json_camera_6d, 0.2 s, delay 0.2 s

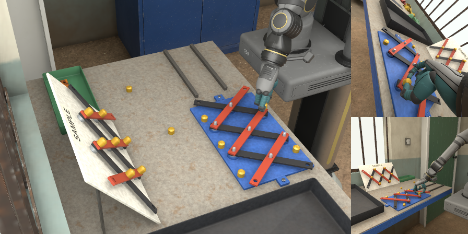R 226 -26 1230, -2 75 66, -53 55 -64, 6, tips 15 26 90, 18 50 92, 5 38 53. Base. Camera 830, 2 -75 -66
{"arm": {"position": [0.226, -0.026, 1.230], "rotation": [0.849, 0.361, -0.386, -0.528, 0.555, -0.643], "gripper": 0.006, "thumb": [0.015, 0.026, 0.090], "index": [0.018, 0.050, 0.092], "middle": [0.005, 0.038, 0.053]}, "base": [0.000, 0.000, 0.000]}

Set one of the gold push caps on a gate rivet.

{"arm": {"position": [0.227, -0.020, 1.234], "rotation": [0.849, 0.361, -0.387, -0.529, 0.555, -0.642], "gripper": 0.000, "thumb": [0.016, 0.036, 0.086], "index": [0.018, 0.039, 0.086], "middle": [0.005, 0.038, 0.053]}, "base": [0.000, 0.000, 0.000]}
